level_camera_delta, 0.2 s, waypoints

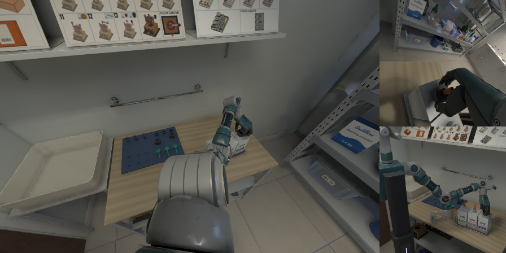R 329 596 541, 0 100 -1, 88 -1 -48, 41, tips 13 18 124, 24 74 125, 6 74 126, -10 42 56, -22 42 51. Base. Head -84 45. Camera 779, 0 71 70, 100 0 0

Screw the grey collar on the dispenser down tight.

R500501501500479500504t501499500i500501500m500501500r500500500l500500500 B500500500
